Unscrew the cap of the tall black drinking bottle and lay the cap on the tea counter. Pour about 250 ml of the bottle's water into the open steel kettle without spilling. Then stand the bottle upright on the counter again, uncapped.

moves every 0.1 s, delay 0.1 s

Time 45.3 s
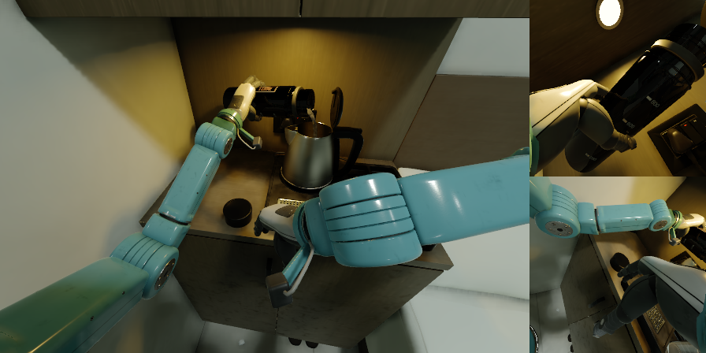C539 R505584297496600496454502589096t515489623i521604625m504604626e592535286 L497551400541539582494591459070t513496624i522411625m505410625e445590295

hold
hold
hold
hold
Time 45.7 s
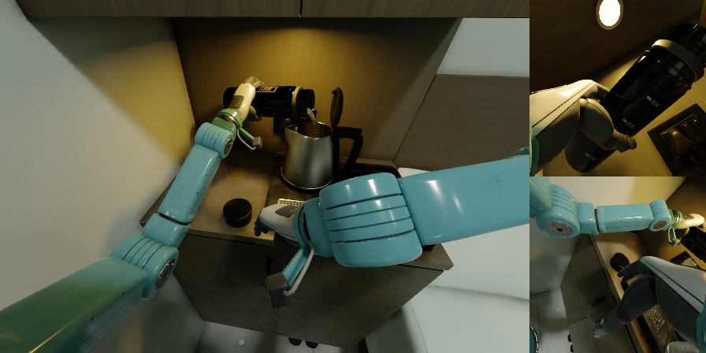C539 R505584297496600496454502589096t515489623i521604625m504604626e592535286 L497552400541539582494591459070t513496624i522411625m505410625e445590295

hold
hold
hold
hold
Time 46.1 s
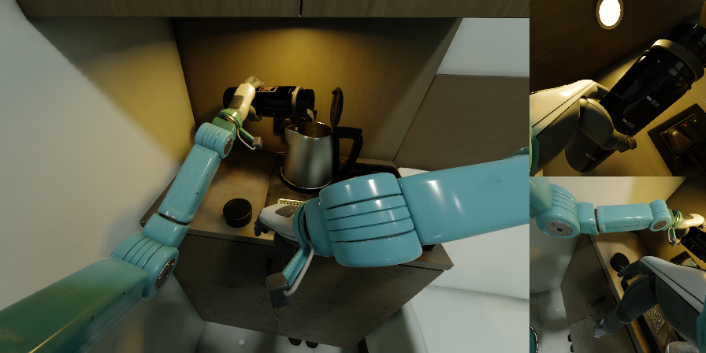C539 R505584297496600496454502589096t515489623i521604625m504604626e592535286 L497552400541540582494591459070t513496624i522411625m505410625e445590295

hold
hold
hold
hold
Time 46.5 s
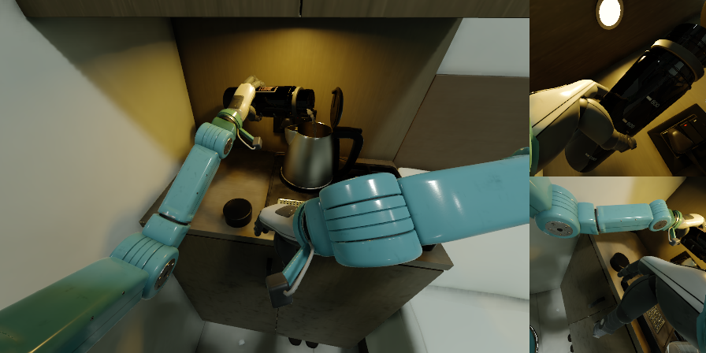C539 R505584297496600496454502589096t515489623i521604625m504604626e592535286 L497552400541540582494591459070t513496624i522411625m505410625e445590295

L500502499498500498500
L500508499495500493500
L500512499493500489500
L500512499492500488500
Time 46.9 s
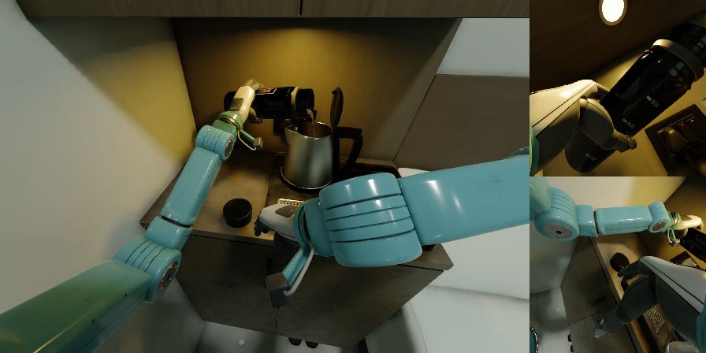C539 R505584297496600496454502589096t515489623i521604625m504604626e592535286 L497554400544540580500589455070t513496624i522411625m505410625e446591294

L501508498494500491500
L500503498497500496500
L500499499
hold
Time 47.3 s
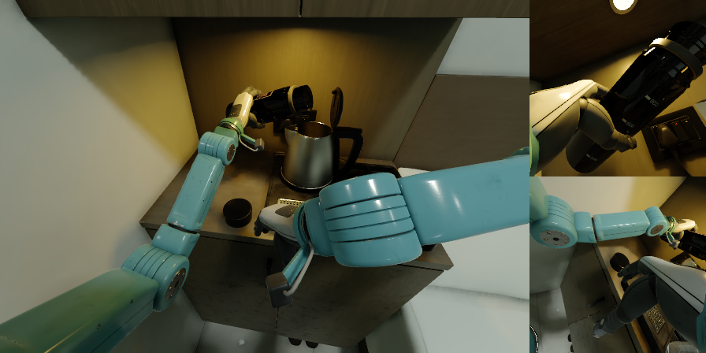C539 R505584297496600496454502589096t515489623i521604625m504604626e592535286 L497557399548541577510585449070t514496624i521411625m504410625e450593291

hold
hold
hold
hold
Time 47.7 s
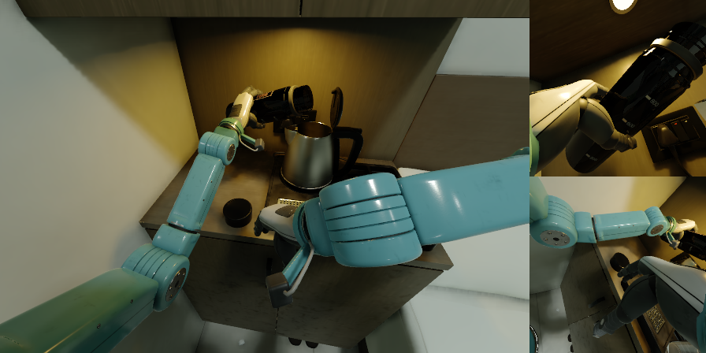C539 R505584297496600496454502589096t515489623i521604625m504604626e592535286 L497558399548541577509585449070t514496624i521411625m504410625e450593291

hold
hold
hold
hold
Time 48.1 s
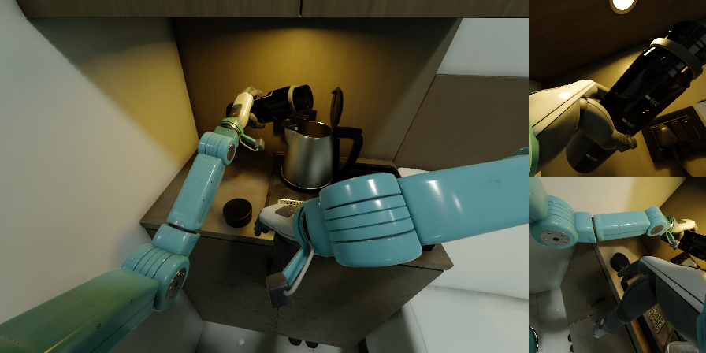C539 R505584297496600496454502589096t515489623i521604625m504604626e592535286 L497558399548541577509585449070t514496624i521411625m504410625e450593291

hold
hold
hold
hold
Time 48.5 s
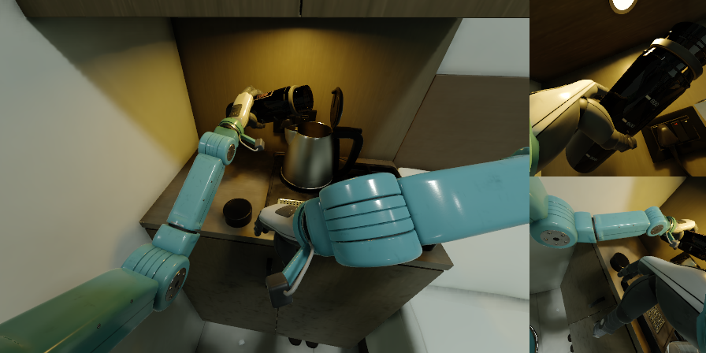C539 R505584297496600496454502589096t515489623i521604625m504604626e592535286 L497558399548541577509585449070t514496624i521411625m504410625e450593291

hold
hold
hold
hold
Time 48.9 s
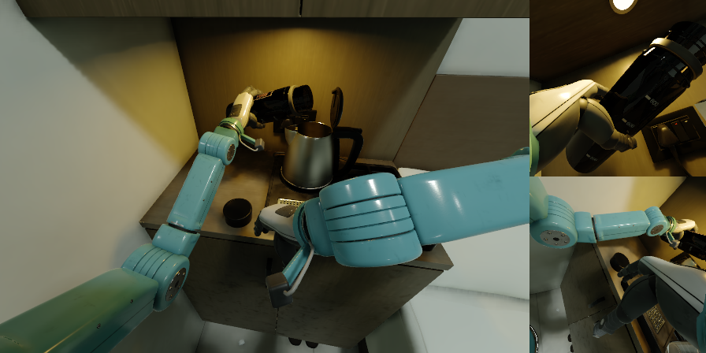C539 R505584297496600496454502589096t515489623i521604625m504604626e592535286 L497558399548541577509585449070t514496624i521411625m504410625e450593291

hold
hold
hold
hold
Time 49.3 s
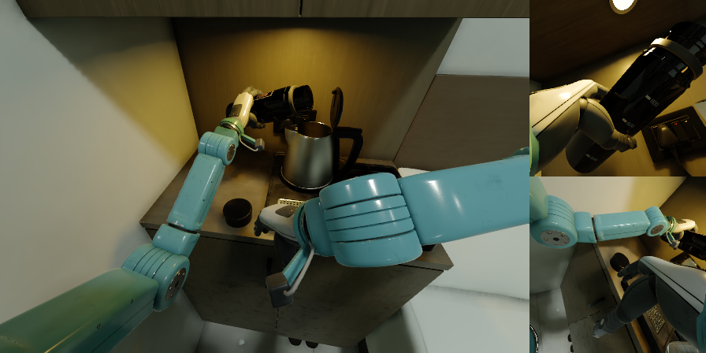C539 R505584297496600496454502589096t515489623i521604625m504604626e592535286 L497558399548541577509585449070t514496624i521411625m504410625e450593291

hold
hold
hold
hold
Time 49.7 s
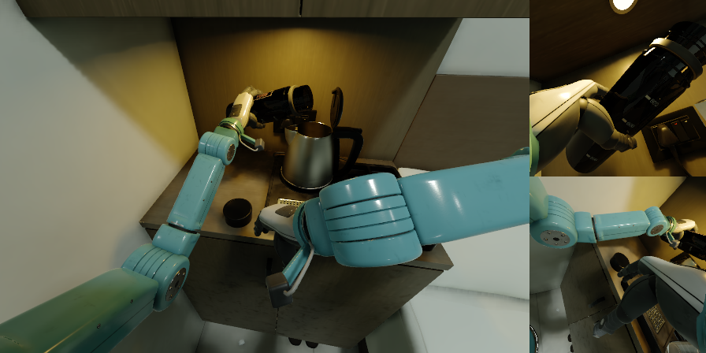C539 R505584297496600496454502589096t515489623i521604625m504604626e592535286 L497558399548541577509585449070t514496624i521411625m504410625e450593291

hold
hold
hold
hold
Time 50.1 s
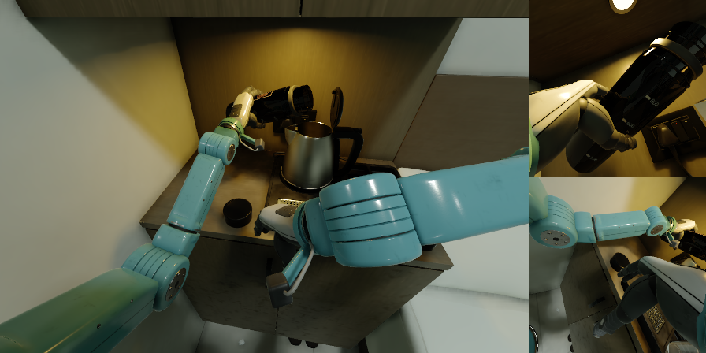C539 R505584297496600496454502589096t515489623i521604625m504604626e592535286 L497558399548541577509585449070t514496624i521411625m504410625e450593291

hold
hold
hold
hold
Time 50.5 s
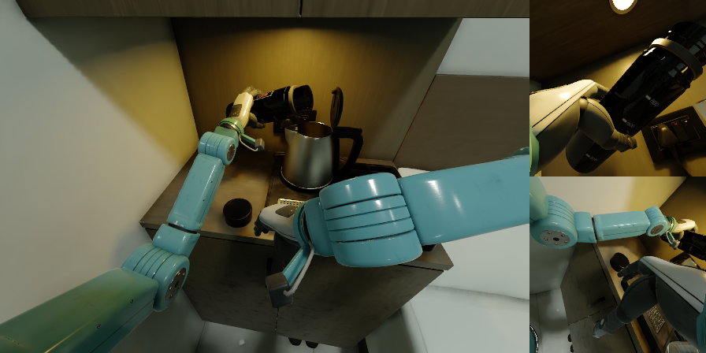C539 R505584297496600496454502589096t515489623i521604625m504604626e592535286 L497558399548541577509585449070t514496624i521411625m504410625e450593291

L500498499501500502500
L499494499503500505500
L498489500506500509500
L499486500507500510500
